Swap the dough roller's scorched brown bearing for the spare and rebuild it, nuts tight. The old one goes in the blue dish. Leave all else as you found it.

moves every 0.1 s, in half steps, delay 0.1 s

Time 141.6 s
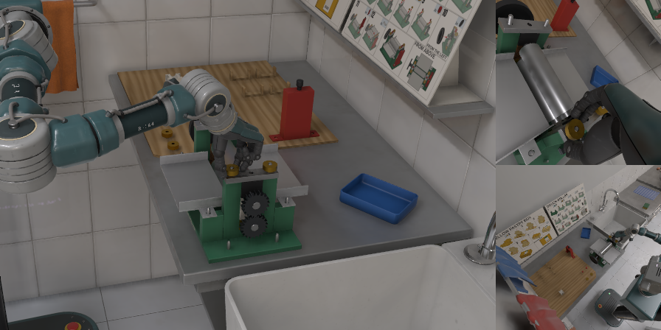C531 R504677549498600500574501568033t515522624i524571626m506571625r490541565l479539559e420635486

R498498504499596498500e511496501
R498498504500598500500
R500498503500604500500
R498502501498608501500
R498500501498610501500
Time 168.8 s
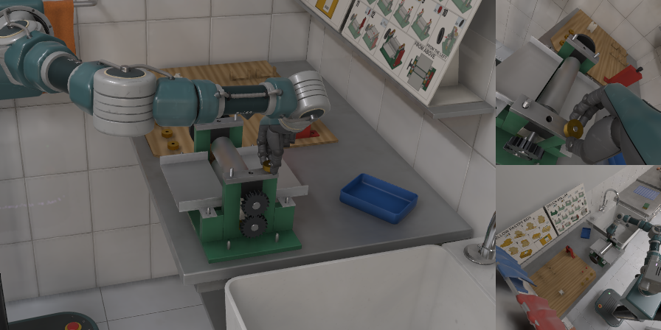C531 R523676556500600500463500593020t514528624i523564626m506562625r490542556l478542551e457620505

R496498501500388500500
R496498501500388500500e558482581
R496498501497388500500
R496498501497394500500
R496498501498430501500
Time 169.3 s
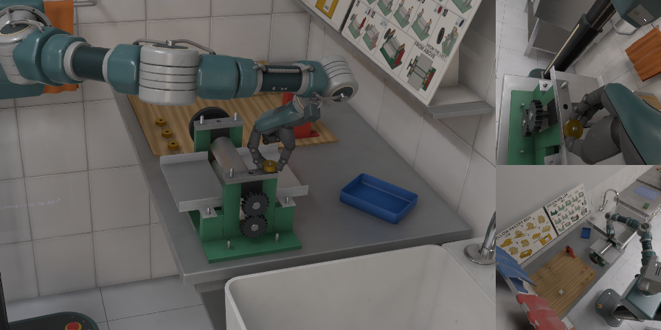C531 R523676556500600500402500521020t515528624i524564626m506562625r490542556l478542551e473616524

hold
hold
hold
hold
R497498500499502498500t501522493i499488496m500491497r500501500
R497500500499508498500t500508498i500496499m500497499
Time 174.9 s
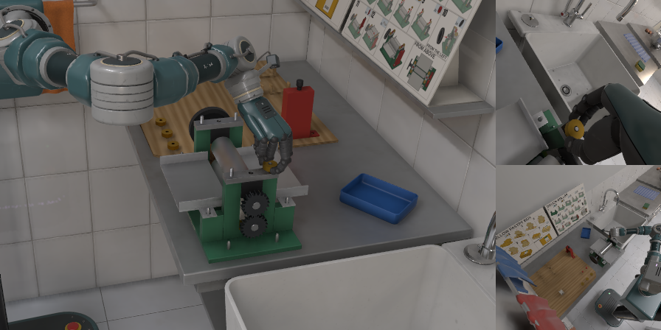C531 R523676555499600500578500438020t516528624i524563626m506564625r490541558l479540553e455617503

R496498501502390499500r500501499
R497498502502398499500
R498498501503404498500
R498498501503408498500t501528490i498484494r499501499l500501499
R497498500502412499500
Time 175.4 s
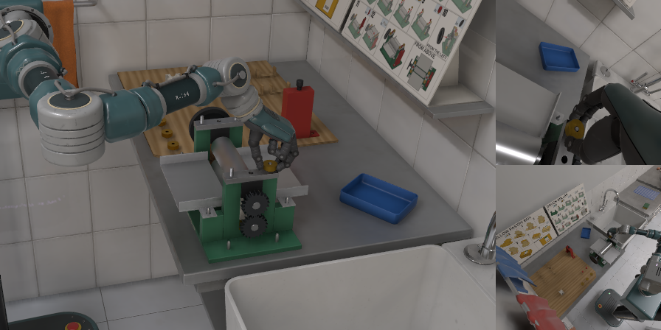C531 R523676555499600500597501526020t516528624i524563626m506564625r490542557l478541552e439627492

R498498501502414499500
R498498501503412500500
R498498501501410502500
R498498501501404502500e553474532
R497498502501396502500
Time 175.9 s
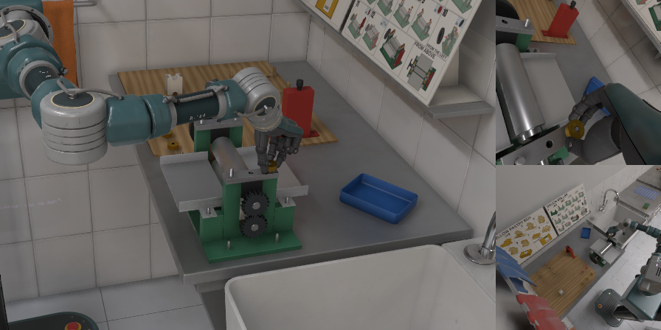C531 R523676555500600500550500587020t515528624i525562625m506564625r490542556l478542551e442626494

R498498501501390502500
R497498502501388502500
R497498502503386500500e586482578
R497498502501386502500t503529489r500501500
R497498502500388500500
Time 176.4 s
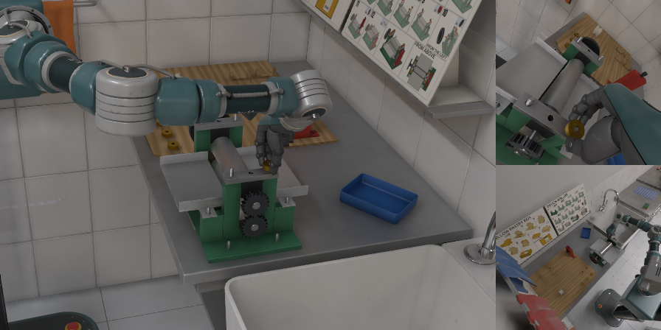C531 R523676555500600500458500591020t515528624i525562625m507564625r490542556l478542551e460620508

R497498502498388501500e562484583
R497498502498388501500
R497498502498390501500e540486565
R497498502500422503500
R495496504498464501500
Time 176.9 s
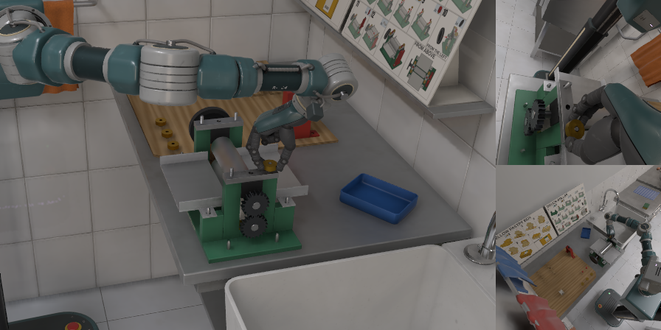C531 R523676555501600500401500515020t515528624i525562625m507564625r490543556l478542551e474616525

hold
hold
R495498504498504501500t503525492i497487496m499489496
R495498504498508501500t501511497i499495498m500495498
R497498502500518500500t500499500i500501500m500501500
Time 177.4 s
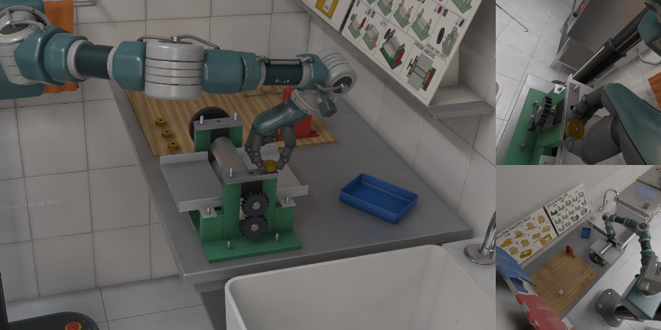C531 R523676555500600500400500500020t515528624i525562625m506564625r490543556l478542551e475616527

R497498502500534500500t500499500i500501500
R497500502500566500500t500499500i500501500m500501500e487506477
R497500502499596498500t500499500i500502500m500502500
R497498500499610498500t501496500i500504500m500505500
R497498500500614500500i499507499m500505500r500499502l500500503e446510428
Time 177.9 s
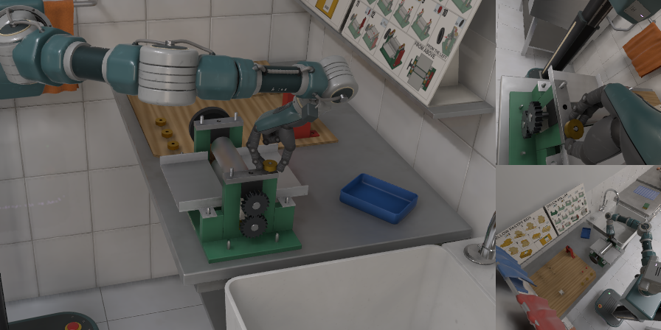C531 R523676556500600499410500543025t514525624i525565626m507566625r490543556l478542551e472617522

R496498501500614500500i499505500m500503500r500498506l500499504
R496498501502614499500t500500499r500499504l501497506
R496498501502614499500t500501500r500497504l501498503e415516424
R496498501500614497500r500498504
R497498502499608498500l500500502
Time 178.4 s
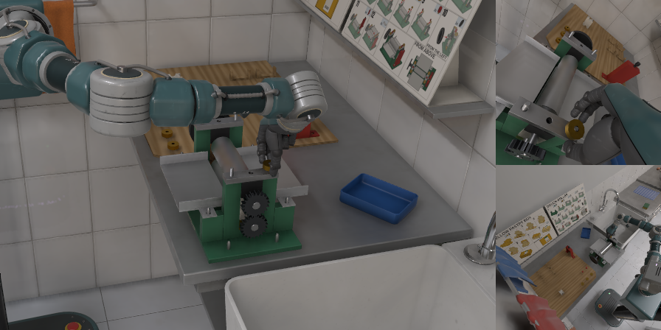C531 R523676555499600500488500599033t515522624i524571626m507571625r490541561l478540556e454620502

R497498502500602497500
R500498503502596499500r500501501
R497498502502590499500r500501501l500500501
R497498502499588498500r500501501
R497498502499588498500
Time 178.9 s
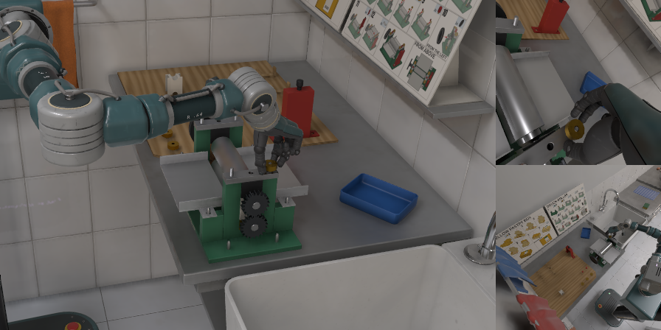C531 R523676555499600500570500572033t515523625i524571626m507571625r490540565l478540558e439627492

R497498502500588500500r500500501
R498498501500592500500l501499501
R498498501498598501500
R498498501498604501500
R498500501497610500500e571456546
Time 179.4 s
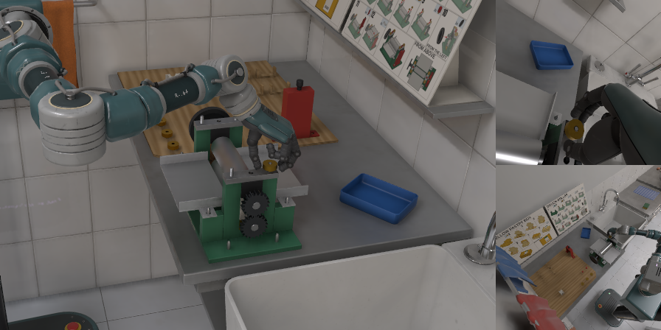C531 R523676555500600501600500499033t515523625i524571626m507571625r490540566l479539560e441625493

R498500501497612500500
R497496500496614501500
R496498501497616502500e583462580
R496498501498616501500
R496500501498616501500e562484573
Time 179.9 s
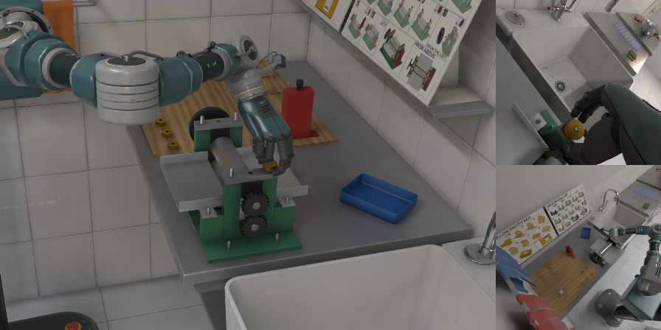C531 R523676555501600501555500416033t515523625i524571626m507571625r490540566l479539560e461615509

R496500501498614504500
R496498501498598504500e540492558
R494498502500556503500
R494496502500520500500
hold
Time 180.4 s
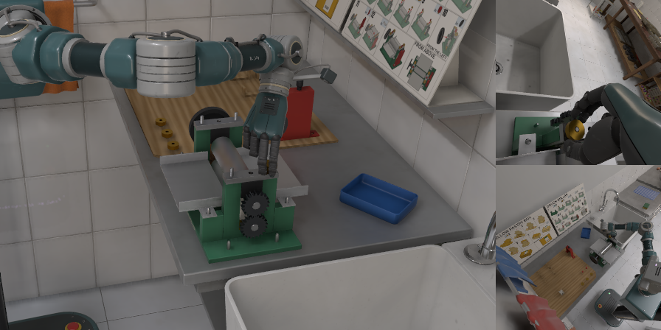C531 R523676555500600500474500404033t515523625i524571626m507571625r490540566l479539560e472612523

hold
Rt500505500i500494500m500496500
R500500503m500495500
Rt500505500i500493500m500495500
Rt500500499i500493500m500495500
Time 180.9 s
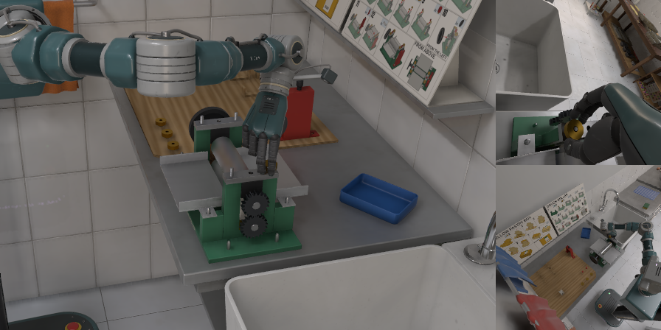C531 R522676555500600500472500404026t515526625i524567626m507568625r490540566l479539560e472613524

Rt500503499i499497499m500499499
Rt501514496i498493497m499494497r500501498l500500498
Rt502526492i498489496m499491496r500500497
Rt503526492m499490496l501500497
R496498501500490500500i498488496r500500497l501501497
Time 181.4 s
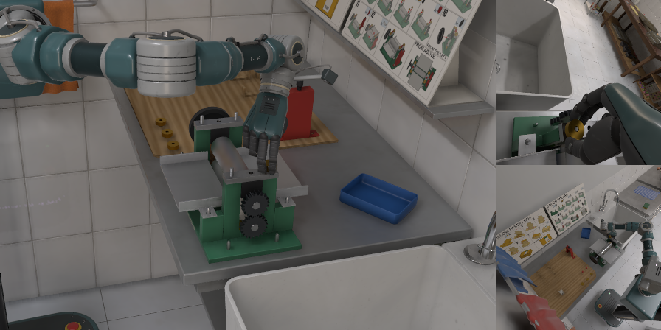C531 R523676556500600500472500404021t515528624i524564625m506565624r490540565l479539558e472613524

R496498498500466500500i497487496m500489496r500500497
R496498498500438500500r500500497l501500498
R497498500502412499500t502526490i498486495r500500497l500500498e465500451
R497498500502394499500t501527490m500489496l500500498
R497498500502388499500r500501497l500500498e439514428
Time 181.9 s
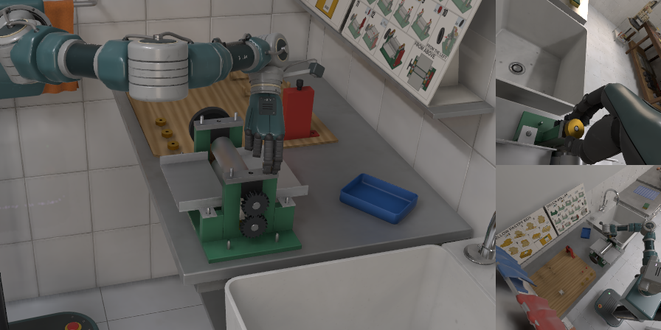C531 R523676555500600500511500401020t516528624i524564625m506564625r490540560l479540554e468613518

R498498501500388500500l500501498
R498498501500388500500
R498498501502388499500r500501498
R498498501503388498500
R498498501503390498500r499501499l500501499
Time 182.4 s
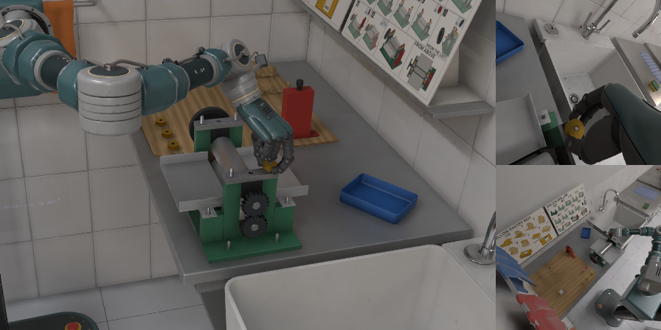C531 R523676555499600500589501455020t516529624i524564625m506564625r490541557l479541552e451620500

R498498501502396499500
R497498502502404499500
R497498502503410498500m500489495r500502499
R498498501503412498500
R498498501502414499500
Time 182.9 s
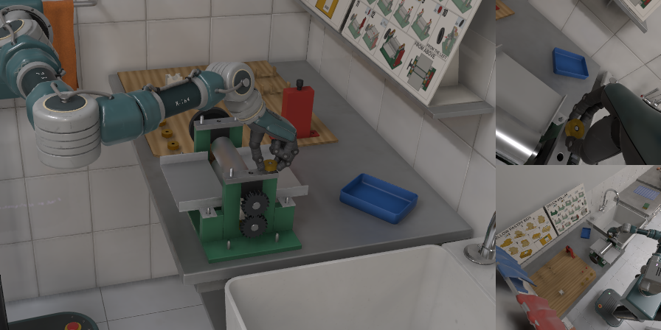C531 R523676555499600500591501541020t515529624i525564625m506565625r490542556l478542551e438627491

R498498501500412500500
R497498502500410500500
R497498502502402499500e553476532
R497498502502394499500
R497498502500390500500
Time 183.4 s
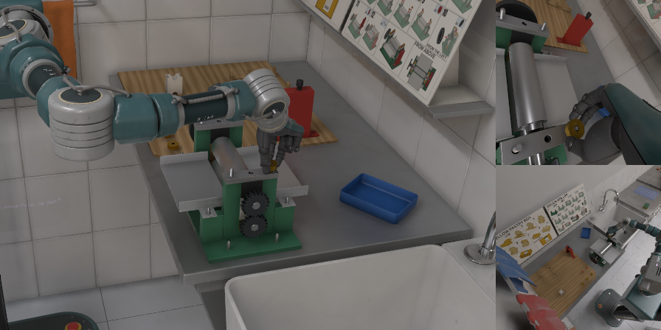C531 R523676555499600500534500594020t515529624i525564625m506565624r490543556l478542551e445624495

R497498502500388500500
R497498502500386500500e586482578
R497498502501386502500
R494498502498388501500e573484585
R494498502498388501500
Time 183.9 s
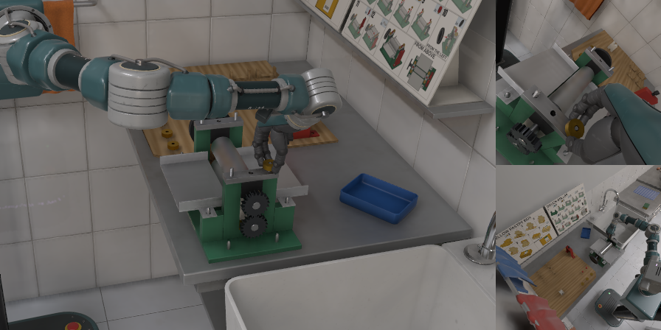C531 R523676555500600501441500580020t515529624i525564625m506565625r490543556l478542551e465619512

R494498502498386501500e549484576
R496498501498390501500
R496496501497422500500
hold
R496498501498492501500
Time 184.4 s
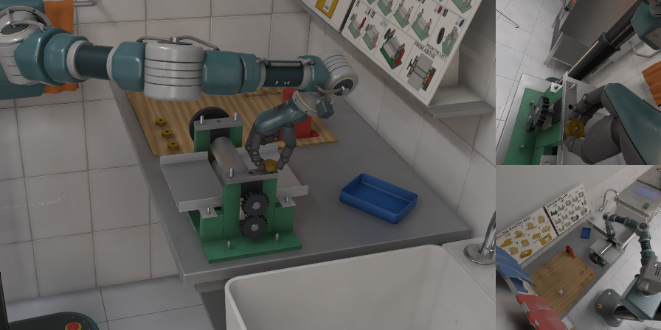C531 R523676556500600500400500503020t515529624i525564625m506564624r490543556l478542551e475616527

hold
hold
R496498501499502498500t501523492i497488496m500490496
R496498501499508498500t500510498i499495499m500496499
R496498501500518500500t500499500i500501500m500501500
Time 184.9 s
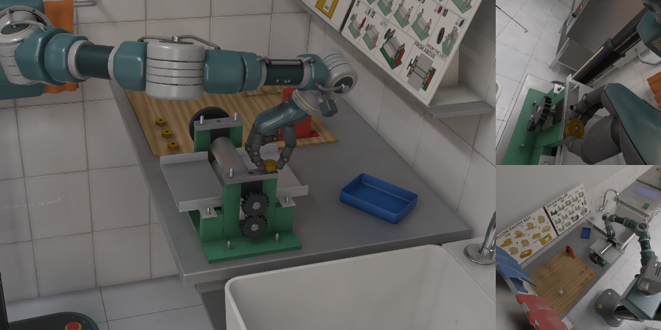C531 R523676556499600500400499500020t515529624i525564625m506565624r490543556l478542551e475616528

R496498501500532500500m500501500e497504492
R496500501500564500500t501499500i500502500m500502500
R496498501499596498500t501499500i500502500m500502500e474506454
R496498498500612500500t501496500i500505500m500504500
R496498501500614500500r500499502l500499501
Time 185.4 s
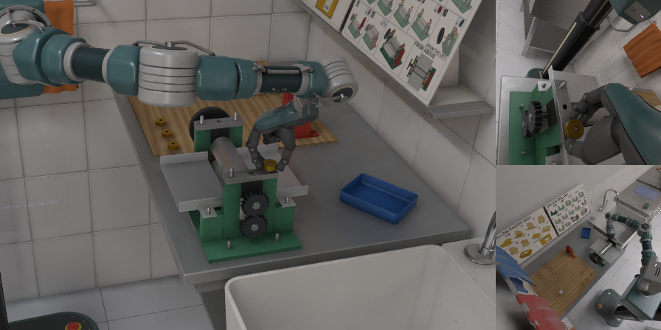C531 R523676556500600499410500543026t514526624i525566625m506567625r490543556l478542551e472617522

R496500501500614500500i499503500r500498506l501498505e435512423
R497498502499614498500r500498504l500498504
R498496501500616497500m500501500r500498507l501498504
R498498501502614499500l501498503
R498498501502610499500r500499505l501499503
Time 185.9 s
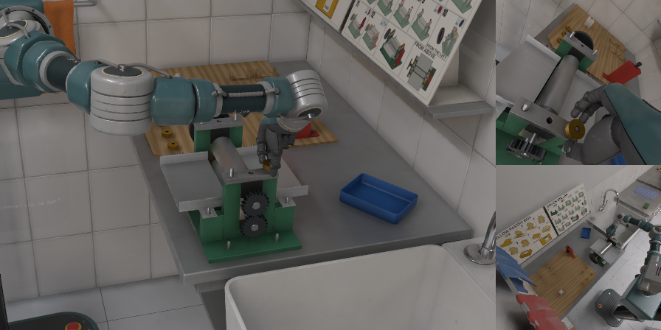C531 R523676555499600499488501599033t515523624i524571625m506570625r490541561l478539555e454620502

R497498502500604497500r500500502
R497498502500596497500
R497498502500590497500r500500501l500501501
R497498502499588498500
R497496502500588500500
